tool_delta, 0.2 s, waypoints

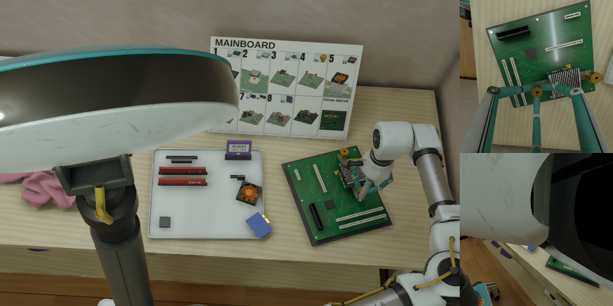R 404 1401 657, 0 100 0, 46 0 89, 18, tips 0 -14 198, 13 9 199, -14 9 199. Base. Camera 1472, 3 88 48, 100 -3 0

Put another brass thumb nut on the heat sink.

R502498502500500500486t500511497i479489491m518495495 B500500500
